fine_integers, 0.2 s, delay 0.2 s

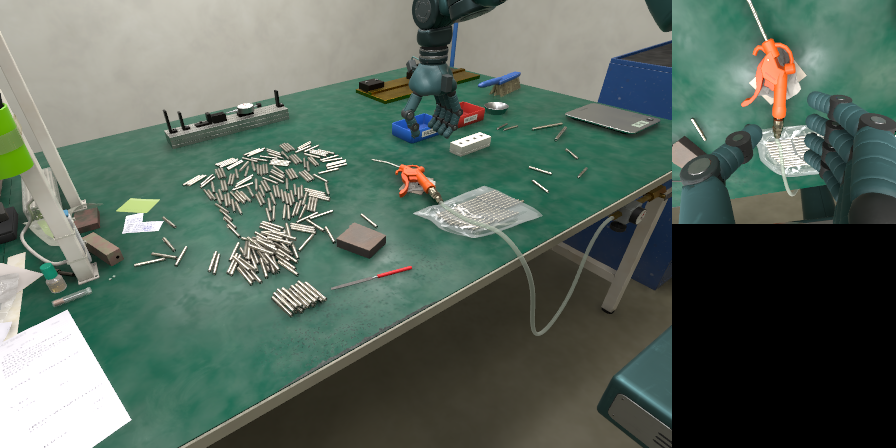R 716 5 154, 0 0 -100, -22 -98 0, 42, tips 0 -31 144, 35 29 146, 12 29 147, -12 29 147, -35 29 147. Camera 54 648 513, 72 -41 -56, -53 -85 -5
71649,453,15380,-31198,3506,60,4173,0,-3127,14432,3454,2896,14649,1151,2875,14679,-1152,2856,14697,-3454,2905,14671

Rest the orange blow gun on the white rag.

done
